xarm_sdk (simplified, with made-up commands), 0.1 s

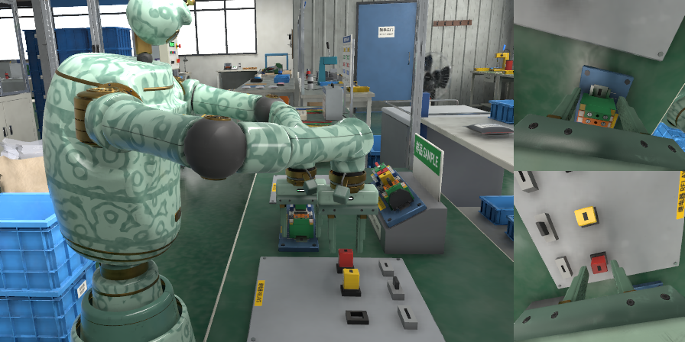R 555 -247 54, 0 0 -100, -100 1 0, 41. L 471 -105 26, 0 1 -100, -100 1 0, 66. Base. Camera 445 -1066 427, -7 96 -26, 100 7 -3
right.set_servo_cartesian([555.3, -247.5, 53.9, -179.9, 0.0, -90.8])
right.set_gripper_position(315)
left.set_servo_cartesian([471.4, -105.5, 25.6, 179.9, 0.4, -90.8])
left.set_gripper_position(508)
base.move(0.0, 0.0, 0.0)

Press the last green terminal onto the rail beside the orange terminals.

right.set_servo_cartesian([555.4, -247.4, 36.0, -179.8, 0.0, -90.8])
left.set_servo_cartesian([471.4, -105.8, 29.0, 180.0, 0.2, -90.7])
left.set_gripper_position(518)
base.move(0.1, 0.1, 0.0)
